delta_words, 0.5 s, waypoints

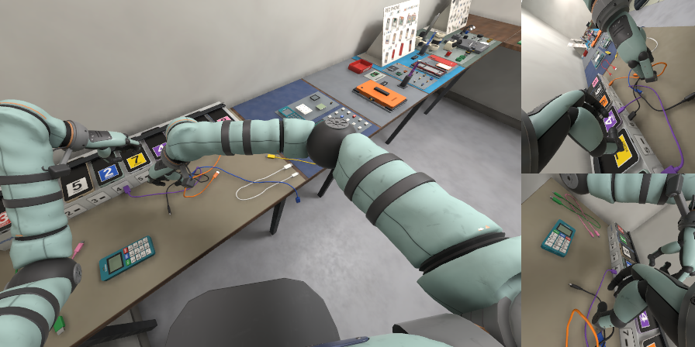R -241 456 277, 0 100 6, -100 0 -3, 15, tips 14 20 91, 14 58 91, 5 37 62. L -357 403 332, -12 98 13, -74 0 -67, 12, tips 14 -22 90, 14 -57 92, 5 -36 62. Base. Head -9 46. Camera 1328, 2 82 58, 100 -2 0

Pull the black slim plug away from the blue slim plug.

R left 42 down 39 near 11 tipaway 2 ccw 23 tipleft 1 close 2t500500500i500497500m500500500 L right 0 close 1t500500500i500499500m500500500 B500500500 E500499
